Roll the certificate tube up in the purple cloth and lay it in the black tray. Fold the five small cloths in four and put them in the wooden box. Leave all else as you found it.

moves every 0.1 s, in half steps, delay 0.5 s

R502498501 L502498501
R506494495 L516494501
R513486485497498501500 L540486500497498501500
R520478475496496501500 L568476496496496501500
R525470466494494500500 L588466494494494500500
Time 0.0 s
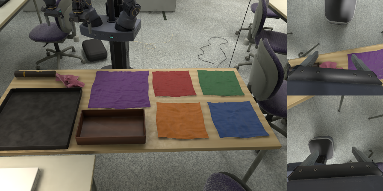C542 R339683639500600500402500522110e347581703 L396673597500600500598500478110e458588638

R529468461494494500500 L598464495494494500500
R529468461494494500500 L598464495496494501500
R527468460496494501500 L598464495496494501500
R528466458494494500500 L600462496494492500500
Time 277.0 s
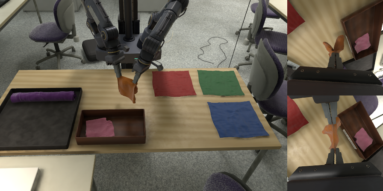C542 R467687494518594470458480412005e418588564 L490687484465593495458480411002e544604552

R500494473491470501500 L503494499491470501500
R501494477494476500495 L503496499494476500500
R500496487494484500500 L500496500496484499500
R501498496496492499500 L500496500498492499500
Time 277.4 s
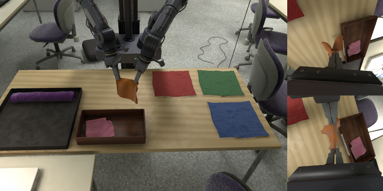C542 R467686489523592469477474406005e413590560 L490686483465592483477474406002e544599557

R501498498 L501498503498496499500
hold
R499498502
hold
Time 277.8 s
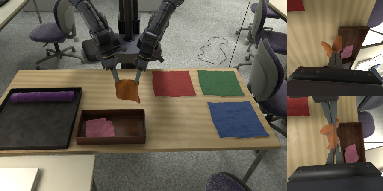C542 R467685482530590469501467406005e408594556 L491685482470590468501467406002e541594562

hold
R499498502499498502500
hold
R501498503500500500500
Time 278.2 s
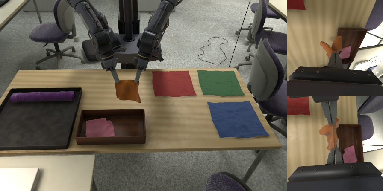C542 R467685481531590468504466406003e407595555 L491685482472590466505466406002e540593562

hold
R499500502
hold
hold
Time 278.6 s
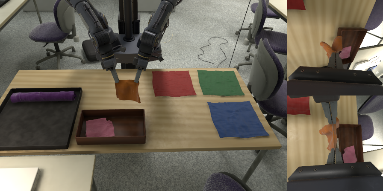C542 R467685481531590468505465406003e407595555 L491685482472590466504466406002e540593562

hold
hold
hold
hold
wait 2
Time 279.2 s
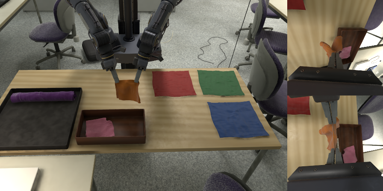C542 R467685481531590468504466406003e407595555 L491685482472590466504466406002e540593562

hold
R502498480494500500500 L500498479494500500500
R504496455485500500500 L504498455485500500500
R505498430479500500500 L505498430479500500500
R506498420473500498500 L506496420473500500500
R506496414471500499500 L506496414471500499500
R505494411471500499500 L505496411471498499500
R505496409471500499500 L505496409471498499500
R505498411471500499500 L505496411471500499500
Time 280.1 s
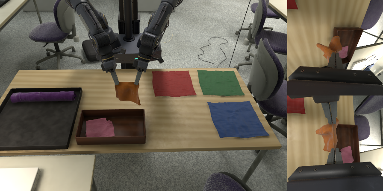C542 R467685474531587463504460409003e408596553 L492685476472587460504460409002e539595561

R504498413471500499500 L507498412471500497500
R505498411471500497500 L505498411473500498500
R502498413473500498500 L504500413473500500500
R503500411473500498500 L504500413473500500500
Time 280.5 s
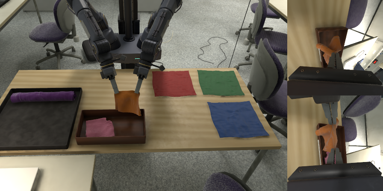C542 R469684456532578447504443418003e412601547 L493684457473578444504443418002e537600554

R503500411473500498500 L505502411473500500500
R504500413473500498500 L502500413475500499500
R505500411473500500500 L503500411475500499500
R503502417475502499500 L503500417475500499500
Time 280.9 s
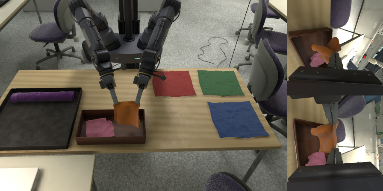C542 R470684437533566433503428431003e417609540 L494684438474566430503428431002e534608546

R501500437482502498500 L503500438479498500500
R500498460487500500500 L504498461485498500500
R500496481492500500500 L500496481
R500498494 L500498494496500501500
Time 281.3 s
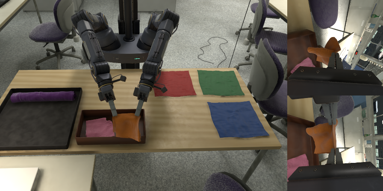C542 R471685417534552422503416445003e420623531 L495685419474553419502417445002e533622537

L500498500
hold
hold
hold
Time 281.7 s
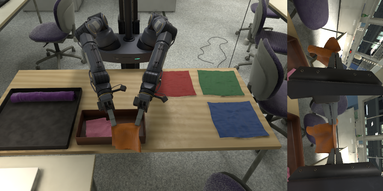C542 R471685405534543416503410456003e423638525 L495685406475542413502410456002e531637531

hold
hold
L498498506
hold
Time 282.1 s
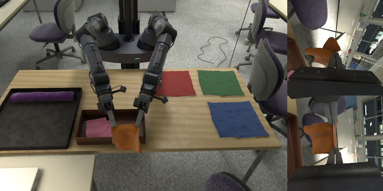C542 R471685404534542416502410456003e423641525 L495685405475541413502410457002e531639530

L499496504500500500500
hold
hold
hold
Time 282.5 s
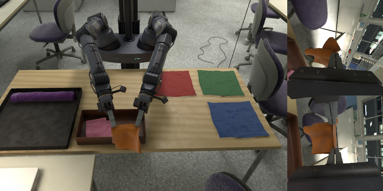C542 R471685404534542416502410456003e423641525 L495685406475541413502410457002e531639530

hold
hold
hold
hold
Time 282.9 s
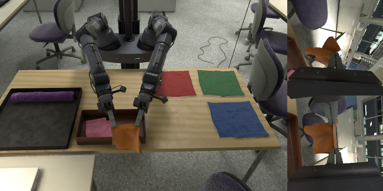C542 R471685404534542416502410456003e423640525 L495685406474542413502410457002e531639530

hold
hold
hold
hold
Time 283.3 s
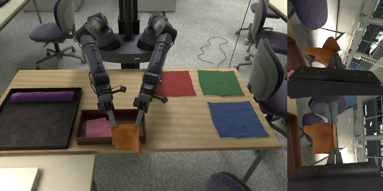C542 R471685404534542416502410456003e423640525 L495685406474542413502410457002e531639530

hold
hold
hold
hold
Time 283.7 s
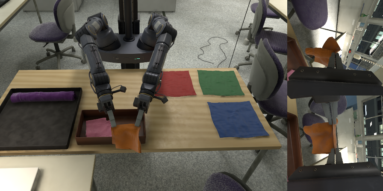C542 R471685404534542416502410456003e423640525 L495685406474542413502410457002e531639530

hold
R501500504 L501500504
R501510503 L499510502
R500524500 L501524498
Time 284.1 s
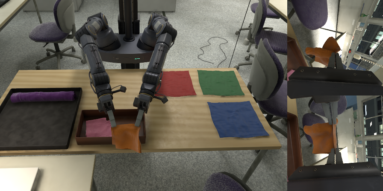C542 R471685404534542416502410456003e423640525 L495685406474542413502410457002e531639530

R499538496 L499538496
R499546496 L501546496500500500500
R501544504502500501500 L501544504502500501500
R499538516506500500500 L499540516506500500500
R501530532513500500500 L496532532513500500500
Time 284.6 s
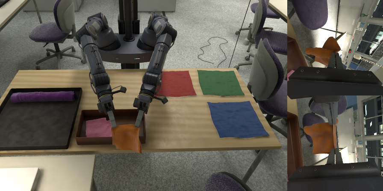C542 R471687404534542416502410456003e423641525 L495687406474542413502410456002e531639530

R499526544516500501500 L495526542516500501500
R499522550516500501500 L498522547518500502500
R499524550518500502500 L497522549519500500500
R497524549520500502500 L499522550519500500500
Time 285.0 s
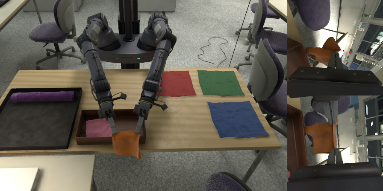C542 R471696404534543416502411455003e424648523 L495696405474543413502411455002e530647528

R497524549521500500500 L497522549521500500500
R499522550523500501500 L500522548523500501500
R497522549525500501500 L498522547525500501500
R498520547525500501500 L498522547527500502500
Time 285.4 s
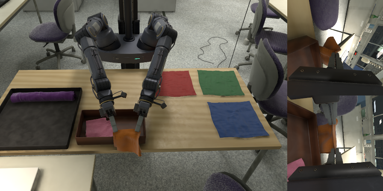C542 R471702412533552421502416445003e423642525 L495702413474552419503417445002e531641530

R497522549527500500500 L497522549527500500500
R499522550527500500500 L499522550527500500500e501492503
R500522548527500502500 L498520547525500501500e500496500
R498524546525498501500 L498526547525500501500e503504499
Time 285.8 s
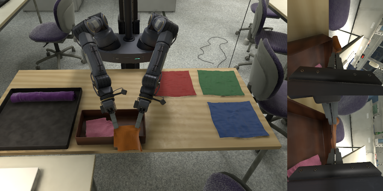C542 R470708422533564431503426433003e421635526 L495707423474564428503426433002e532634532

R499528544525498501500 L498530546525500501500e501508496
R498532541523500501500 L498530541523500501500
R498534541521500500500 L498534541521502500500
R498538541521500500500 L498536539521500500500
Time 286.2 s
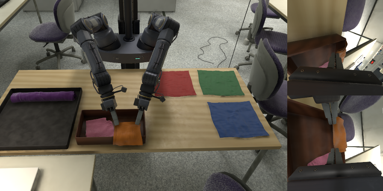C542 R470712431532575442503438421003e418633527 L494712432474575440504438421002e534631533

R499534537518500502500 L499534537518500502500
R499526529516500503500 L499526531515500500500
R500514521510500501500 L500516521510500501500
R500506513 L499506510506500500500
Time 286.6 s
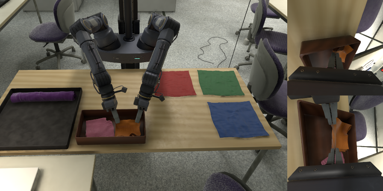C542 R470719440532585458504455411003e417634527 L494719442473585455504455411002e534631533

L500502506
R499504504502500501500
hold
hold
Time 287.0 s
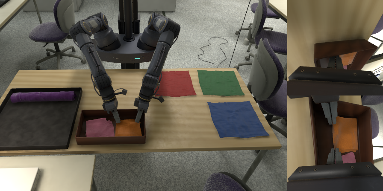C542 R469725447531590469505466406003e417636526 L493725448472590466505466406002e535633532

hold
hold
L500498500
hold
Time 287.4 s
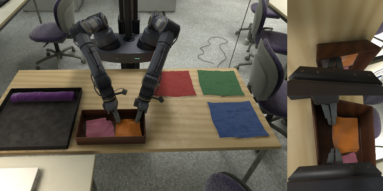C542 R469726448531590470505467406003e416636526 L493726449472590468504468405002e534634532

L500500500
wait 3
R499502502500500500515 L501496503500500500516
R499500502
L499496502
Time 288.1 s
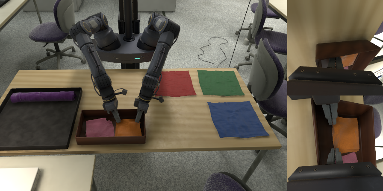C542 R469726448531590470505467406003e416636526 L493726449472590468505468406002e534634532

R501498504 L499496502
R501492504 L499490504
R500486506 L500486508
R498478512 L500480515
R499470516 L499472516
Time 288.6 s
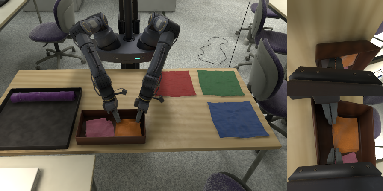C542 R469726448531590470505467406005e416636526 L493726449472590468505468405005e534634532

R500458519 L499456516
R499446516500500500508 L499446516500500500508
R500432515 L500434515
R500422513500500500516 L500424513500500500516
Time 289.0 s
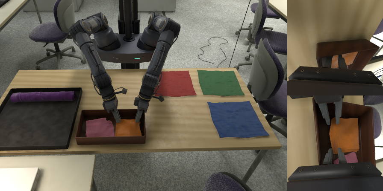C542 R469725449531590470505468406018e416635526 L493725449472590468505468405018e535633532

R500418513 L498416512
R499420510500500500522 L498418512500500500506
R500434508 L499434510
R500450508 L500452508
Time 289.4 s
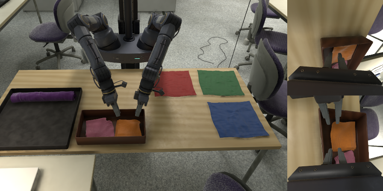C542 R469715452531590470504467406018e414628529 L493715453472590468505467406019e536625535

R500472506 L500472506
R499486504 L501486503
R499496502 L499496502
hold
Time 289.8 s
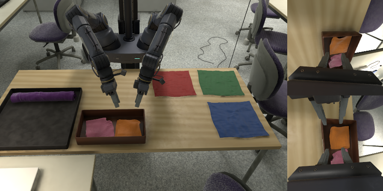C542 R469698454531590470504467406040e413618534 L493698455472590467505467406040e537616541

hold
hold
hold
hold
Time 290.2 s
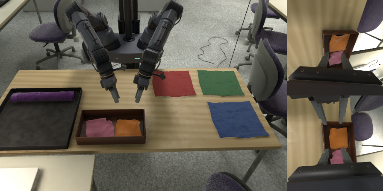C542 R469693455531590470504467406040e412615536 L493693456472590467505467406040e537612543

R500500500
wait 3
B500503500
B500511500
B500523500
B500535500
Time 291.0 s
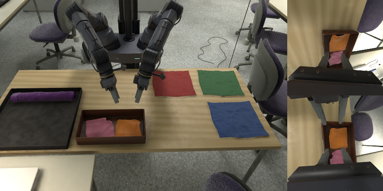C542 R469694454531590470504467406040e413615536 L493693456472590468505468406040e537612543

B500547500
B500555500
B500562500
B500566500
B500567501
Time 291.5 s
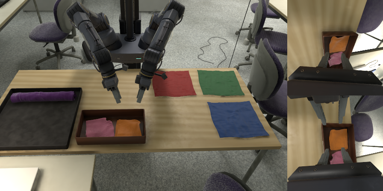C542 R473694455531590470504467406040e417615536 L497693456472590468505468406040e541612543

B499566501
B499563500
B500557500
B500549500
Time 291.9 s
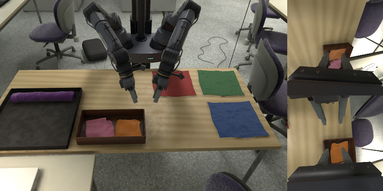C542 R492693455531590470504467406040e439615537 L516693457472590468505468406040e564612544

B500539500
B500526500
B500515501
hold
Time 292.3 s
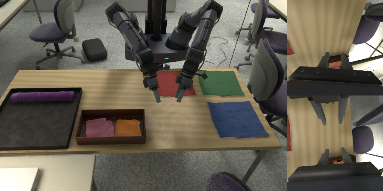C542 R524693457531590470505467406040e467615539 L548693458472590467505468406040e591612546

hold
hold
hold
hold
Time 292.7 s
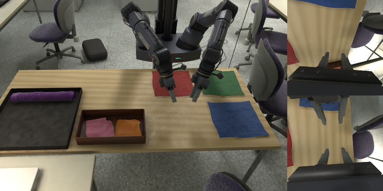C542 R541693458531590470505467406040e484615539 L565693459472590467505467406040e608612547

R493500523501500503500 L503502524503500499500
R485504548505502506500 L506504548506500495500
R478506571508502509500 L511504571509498492500
R476508583510502509500 L513506584509498490500
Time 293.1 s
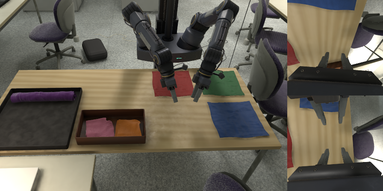C542 R542693458531590470505467406040e485615539 L566693459472590467505468406040e610612547

R474508588510502509500 L514510590511498491500
R474510588512502510500 L514510590511498491500
R474510590512502510500 L513510592511498491500
R472510588511502512500 L515510591511498491500
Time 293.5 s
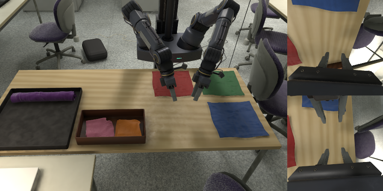C542 R540694462529591471505469405040e484612541 L566694464473591469505469405040e610610549

R474510590511502512500 L515510593512498489500
R474512588512502510500 L514512590512498489500
R475516586510502509500 L512518588511498491500
R477522585510502509500 L513524586511500491500
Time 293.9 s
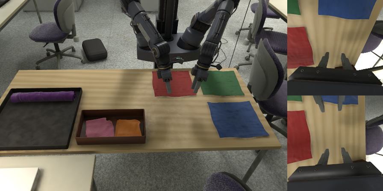C542 R536696478523594476505475403040e481603549 L569696479479595475504475403040e611601557

R480528582510502509500 L510528583511500491500
R482534583510502509500 L510534583511500493500
R484540579510500509500 L509540578511500493500
R486546577510500509500 L509546578511500493500
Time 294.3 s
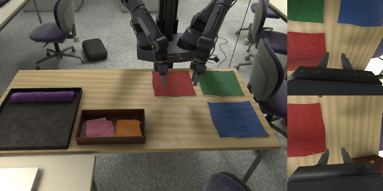C542 R529699498515598485505484401040e480596557 L572699501487598483504483401040e611594565

R487548575510500507500 L508548576511500493500
R487546575510500507500 L506546575509498492500
R490536560506500506500 L505536558506500494500
R494524540505500506500 L504522539505500497500
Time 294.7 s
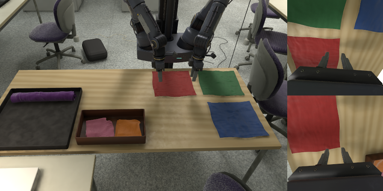C542 R525705516508599491504490401040e481592562 L574705518493599490504491401040e610590569

R497512522 L504512522
R499504510 L501504511
R499500504 L501500504501500498500
L499500502
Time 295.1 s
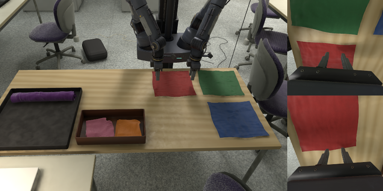C542 R522713530503600497505497400040e485592561 L576714532497600497504497400040e605591568

hold
hold
R499526504500498500500 L497526510500498500500
R498552506500496500500 L495550515500496500500
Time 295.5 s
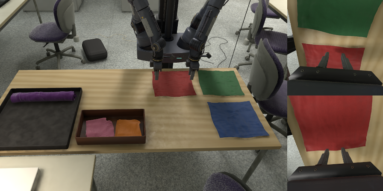C542 R521718537500600500505500400040e488593560 L576718539499600500504500400040e603591567

R498552506 L496550511
R499536502 L499536504
R499522502 L499524502
R499516502 L499516502
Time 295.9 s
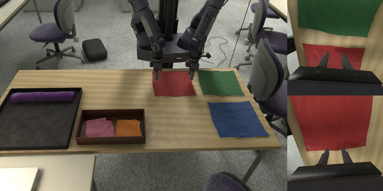C542 R521718537500600500505500400040e487593560 L576718539500600500504500400040e603591566

R499510502 L499510502
R501508503 L499506502
L500504500
hold
